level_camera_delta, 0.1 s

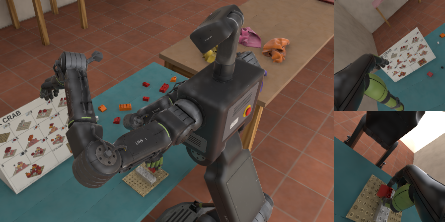R -19 1100 916, -2 100 -3, 75 0 -66, 15, tips 15 26 124, 15 67 125, 7 45 63, -10 42 56, -22 41 51. L -305 692 835, 0 100 0, 77 0 -64, 96, tips 15 12 123, 21 -106 124, 4 -106 125, -13 -107 122, -28 -104 102. Base. Camera 1164, 2 65 76, 100 -4 0

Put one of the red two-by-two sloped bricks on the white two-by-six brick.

R501503499501500499485t501517496i502484495m500500500r500500500l501500501 L500500499500500500500 B500500500
